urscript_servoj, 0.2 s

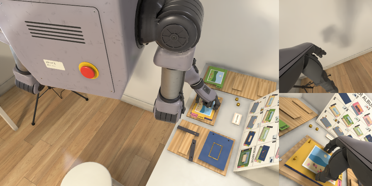R joints 1 -2 73 -40 -84 110, 374 -363 772, 1 -2 -100, -20 -98 2, 74, tips 15 2 124, 25 91 125, 5 92 125, -11 40 66, -27 38 59. L joints 0 21 100 19 -62 4, 487 386 893, 0 0 -100, -100 0 0, 96, tips 15 12 123, 26 -105 124, 5 -106 125, -16 -106 122, -40 -102 103. Torso joints 644. Base. Camera -388 -273 1619, 65 23 -73, 28 -96 -5
servoj([0.0214, -0.0405, 1.2710, -0.6934, -1.4668, 1.9149]) # right
rq_move(58) # right
set_thumb([0.015, 0.002, 0.124]) # right
set_index([0.025, 0.091, 0.125]) # right
set_middle([0.005, 0.092, 0.125]) # right
set_ring([-0.011, 0.040, 0.066]) # right
set_little([-0.027, 0.038, 0.059]) # right
servoj([-0.0036, 0.3679, 1.7412, 0.3311, -1.0795, 0.0698]) # left
rq_move(0) # left
set_thumb([0.015, 0.012, 0.123]) # left
set_index([0.026, -0.105, 0.124]) # left
set_middle([0.005, -0.106, 0.125]) # left
set_ring([-0.016, -0.106, 0.122]) # left
set_little([-0.040, -0.102, 0.103]) # left
set_torso([0.644])
set_base([0.000, 0.000, 0.0000])

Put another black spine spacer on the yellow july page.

servoj([0.0182, -0.0411, 1.2879, -0.6932, -1.4772, 1.9062]) # right
